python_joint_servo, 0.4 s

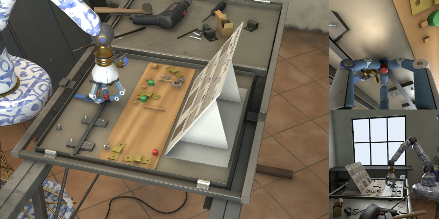R joints 13 24 24 120 -15 39 81, 447 46 917, 0 -1 -100, 50 -87 1, 20, tips 0 -18 131, 15 9 131, -16 9 131. Torso joints 542. Base. Camera 1014 -1362 2024, -20 77 -61, 97 26 1
arm.servo_j([0.232, 0.415, 0.413, 2.090, -0.267, 0.685, 1.406])
arm.gripper.move(0.020)
arm.move_thumb(0.000, -0.018, 0.131)
arm.move_index(0.015, 0.009, 0.131)
arm.move_middle(-0.016, 0.009, 0.131)
torso.move(0.542)
base.move(0.000, 0.000, 0.000)

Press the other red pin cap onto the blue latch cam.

arm.servo_j([0.237, 0.403, 0.417, 2.086, -0.258, 0.699, 1.399])
arm.gripper.move(0.025)
arm.move_thumb(0.000, -0.020, 0.131)
arm.move_index(0.017, 0.010, 0.132)
arm.move_middle(-0.018, 0.010, 0.132)
